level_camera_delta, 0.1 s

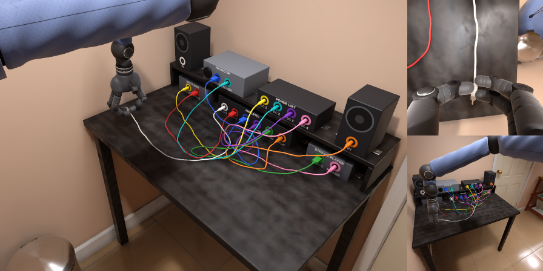R -281 718 1105, -5 100 4, -85 -2 -53, 0, tips 0 -13 158, 15 8 159, -15 11 160. Base. Camera 775, 1 60 80, 100 -1 0

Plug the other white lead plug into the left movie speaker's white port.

R509464514500514501499t500522484i500483489m500481488 B500500500
